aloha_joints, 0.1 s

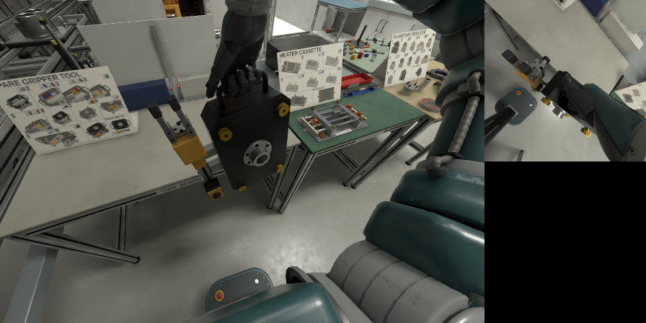R joints 132 45 -96 106 123 -100 52, 385 -102 1241, -55 -9 -83, 81 19 -55, 0, tips 55 100 78, 23 53 66, 5 49 62, -13 47 60, -28 44 67. Torso joints 707. Base. Head -17 52. Camera 131 -22 1421, 58 -18 -79, -29 -96 0
[2.299, 0.778, -1.677, 1.855, 2.152, -1.747, 0.908, 0.00, 0.055, 0.100, 0.078, 0.023, 0.053, 0.066, 0.005, 0.049, 0.062, -0.013, 0.047, 0.060, -0.028, 0.044, 0.067, 0.707, 0.000, 0.000, 0.000, -0.295, 0.908]

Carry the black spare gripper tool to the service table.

[2.325, 0.802, -1.657, 1.867, 2.128, -1.747, 0.900, 0.00, 0.055, 0.100, 0.078, 0.023, 0.053, 0.063, 0.005, 0.051, 0.060, -0.013, 0.048, 0.058, -0.028, 0.043, 0.065, 0.709, -0.001, -0.022, -0.025, -0.294, 0.908]
